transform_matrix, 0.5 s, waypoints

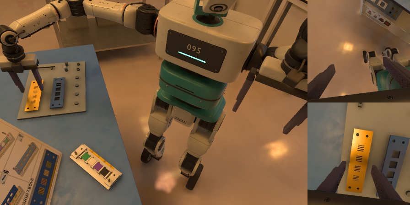R 409 -611 59, 0 1 -100, -69 72 0, 68. L 263 264 315, 0 0 -100, 0 -100 0, 128. Base. Camera 737 162 745, -61 -30 -74, -51 86 7
right matrix: -0.721 -0.692 0.003 0.409 -0.692 0.721 0.006 -0.611 -0.006 0.002 -1.000 0.059; gripper: 0.068
left matrix: 1.000 0.001 0.001 0.263 0.001 -1.000 -0.001 0.264 0.001 0.001 -1.000 0.315; gripper: 0.128
base: 0.000 0.000 0.000

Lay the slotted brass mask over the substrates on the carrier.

right matrix: -0.728 -0.686 0.003 0.410 -0.686 0.728 -0.003 -0.611 0.000 -0.004 -1.000 0.026
